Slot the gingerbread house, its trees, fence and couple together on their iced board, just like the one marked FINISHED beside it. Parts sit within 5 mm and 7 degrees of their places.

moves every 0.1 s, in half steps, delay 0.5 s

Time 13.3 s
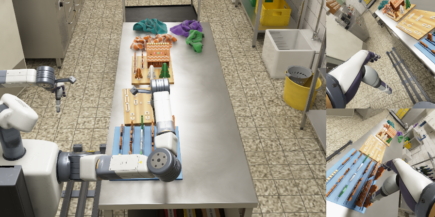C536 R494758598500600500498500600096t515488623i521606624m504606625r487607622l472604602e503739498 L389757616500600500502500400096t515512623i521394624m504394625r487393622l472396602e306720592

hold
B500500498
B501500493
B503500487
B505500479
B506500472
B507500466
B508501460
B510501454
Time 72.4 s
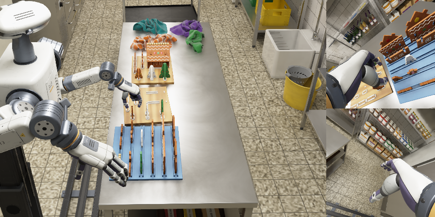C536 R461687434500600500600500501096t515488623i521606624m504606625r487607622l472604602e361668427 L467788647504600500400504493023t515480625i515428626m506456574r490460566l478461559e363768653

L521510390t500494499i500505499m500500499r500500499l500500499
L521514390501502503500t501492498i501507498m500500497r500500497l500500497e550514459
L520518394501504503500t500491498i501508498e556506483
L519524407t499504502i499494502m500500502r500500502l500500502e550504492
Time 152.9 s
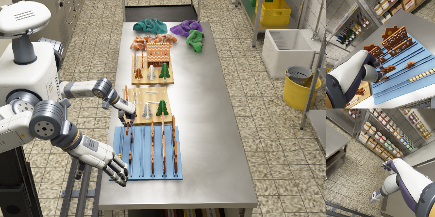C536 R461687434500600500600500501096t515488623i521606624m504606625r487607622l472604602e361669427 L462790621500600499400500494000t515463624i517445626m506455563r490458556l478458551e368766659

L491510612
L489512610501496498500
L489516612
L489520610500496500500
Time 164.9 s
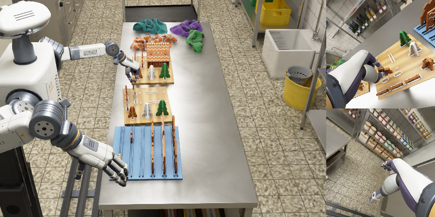C536 R461687434500600500600500501096t515488623i521606624m504606625r487607622l472604602e361669427 L462794721502600499401502487000t515464624i516446626m507455563r490457556l478458551e363738686

L499518502
hold
Lt503489496
hold
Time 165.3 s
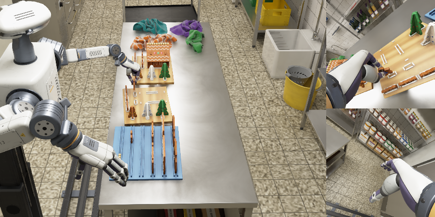C536 R461687434500600500600500501096t515488623i521606624m504606625r487607622l472604602e361669427 L462805735502600499401502486000t515464624i516446626m507455563r490457556l478458551e372741687

L500506500499498497500
L502516501498494495500
L502522501498492493500
L502522501
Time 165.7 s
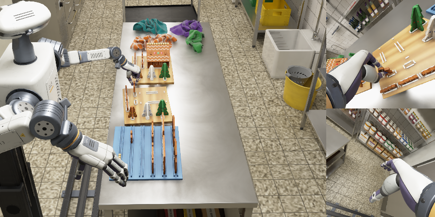C536 R461687434500600500600500501096t515488623i521606624m504606625r487607622l472604602e361669427 L462809736502600500401502486000t515464624i516446626m507455563r490457556l478458551e375743686

L501518498
L500516500
L500516500
L500514500
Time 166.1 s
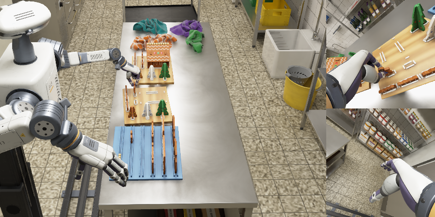C536 R461687434500600500600500501096t515488623i521606624m504606625r487607622l472604602e361669427 L462811736504600499401504483000t515464624i516446626m507455563r490457556l478458551e375744685

L500508500
L500504500
hold
hold
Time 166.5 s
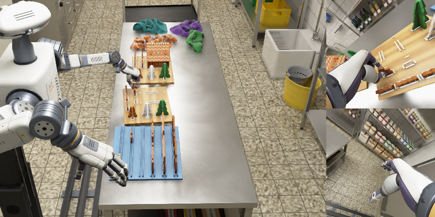C536 R461687434500600500600500501096t515488623i521606624m504606625r487607622l472604602e361669427 L462814736506600499402505482000t515464624i516446626m507455563r490457556l478458551e376746683

Lt501495499i501506498
Lt501500500i500501500
Lt500502500i500498500
Lt500504500i499496500
Lt500509500i499488499m500500502r500501502l500501501
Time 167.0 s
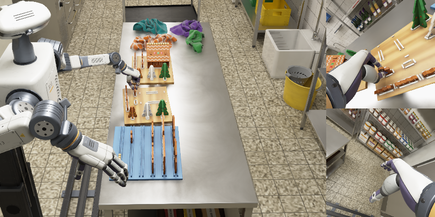C536 R461687434500600500600500501096t515488623i521606624m504606625r487607622l472604602e361669427 L462816736506600499402505482000t515464624i516446626m507455563r490457556l478458551e377747683

L500500500m500503504r501503503l500500503
Lt500503500i499493499m500501505r500502506l500501503
Lt500499500i500499500m500501508r500501504l501502506
L500488500r500500503
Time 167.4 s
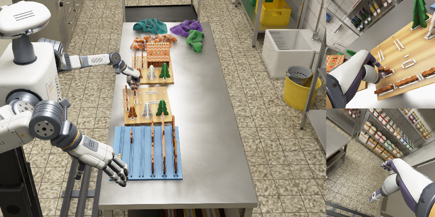C536 R461687434500600500600500501096t515488623i521606624m504606625r487607622l472604602e361669427 L462816736506600499402505482001t515466624i516444626m507455563r490457556l478458551e377747683

L498466499m499500505r500500502l500500503
L496440499r500500502l500500502
L497418492m500500502r500500502
L496410473499502502500r500500502
